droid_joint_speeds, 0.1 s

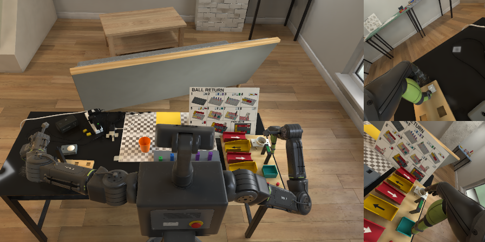R joints 1 56 29 112 61 -91 3, 403 -472 223, -2 0 -100, 100 1 -2, 96, tips 15 -12 123, 21 106 124, 4 106 125, -13 107 122, -28 104 102. L joints 76 73 -106 54 63 -47 93, 440 734 74, 17 -1 -99, -5 -100 0, 19, tips 15 -23 124, 15 -71 125, 6 -43 74, -10 -40 66, -22 -39 59. Torso joints 383. Base. Camera -448 56 1247, 70 -6 -71, -4 -100 5

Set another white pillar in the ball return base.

[0.00, 0.00, 0.00, 0.00, 0.00, 0.00, 0.00, 0.00, 0.000, 0.000, 0.000, 0.000, 0.000, 0.000, 0.000, 0.000, 0.000, 0.000, 0.000, 0.000, 0.000, 0.000, 0.000, -0.06, -0.03, 0.00, -0.04, 0.01, 0.05, 0.03, 0.80, 0.000, 0.000, 0.000, 0.000, 0.000, 0.000, 0.000, 0.000, 0.000, 0.000, 0.000, 0.000, 0.000, 0.000, 0.000, 0.000, 0.000, 0.000, 0.00]
